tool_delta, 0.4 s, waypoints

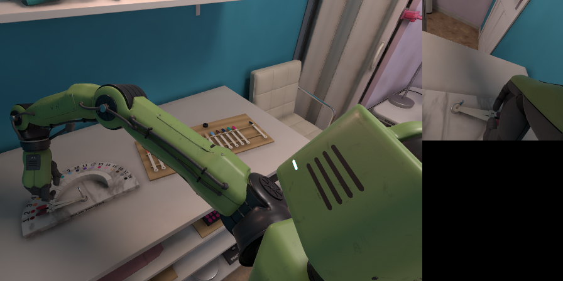R -426 580 452, -6 98 18, 11 18 -98, 6, tips 17 32 107, 18 62 107, 6 43 74, -10 40 66. Base. Camera 659, 3 64 77, 100 -4 0

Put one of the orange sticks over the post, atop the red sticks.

R495476491496504533499t500500500i500500500m500500500r500500500 B500500500
